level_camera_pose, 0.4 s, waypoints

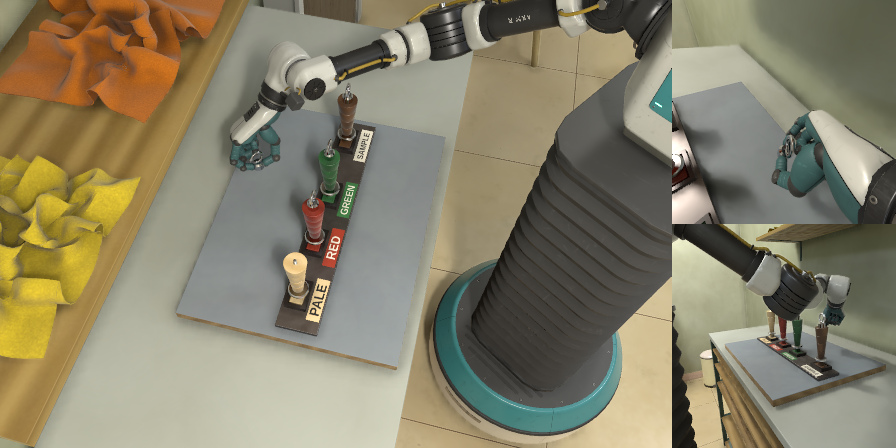R -157 1049 763, 12 93 -36, -95 1 -30, 8, tips 17 30 107, 18 61 108, 7 45 64, -10 42 57, -22 41 52. Base. Camera 1162, 0 86 52, 100 0 0
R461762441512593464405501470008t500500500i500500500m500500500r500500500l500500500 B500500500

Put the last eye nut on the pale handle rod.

R469748402508593463402501481000t500502499i501496497r500499500
